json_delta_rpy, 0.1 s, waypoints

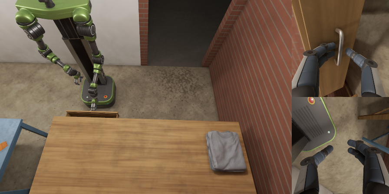R 174 -85 695, 25 -11 -96, 92 -29 27, 36, tips 0 -27 145, 12 26 146, -12 26 146. L 553 139 683, 91 -5 -41, -41 2 -91, 24, tips 0 21 145, 12 -20 147, -12 -20 147. Base. Camera 1217 687 2293, -46 2 -89, 3 100 0

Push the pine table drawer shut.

{"right": {"position": {"x": -0.2, "y": 0.8, "z": 0.2}, "rotation": {"roll": -0.1, "pitch": -0.2, "yaw": 0.0}, "thumb": {"thumb_x": 0.0, "thumb_y": 0.1, "thumb_z": 0.0}, "index": {"index_x": 0.0, "index_y": -0.1, "index_z": 0.1}, "middle": {"middle_x": 0.0, "middle_y": -0.2, "middle_z": 0.0}}, "left": {"position": {"x": 40.4, "y": -1.0, "z": 0.3}, "rotation": {"roll": -0.1, "pitch": 2.8, "yaw": -0.1}, "grip": 0.20, "thumb": {"thumb_x": 0.0, "thumb_y": 0.0, "thumb_z": -0.3}, "index": {"index_x": 0.0, "index_y": -2.6, "index_z": 0.9}, "middle": {"middle_x": 0.0, "middle_y": -0.9, "middle_z": 0.1}}, "base": {"forward": 0.0, "left": 0.1, "turn_left": 0.0}}
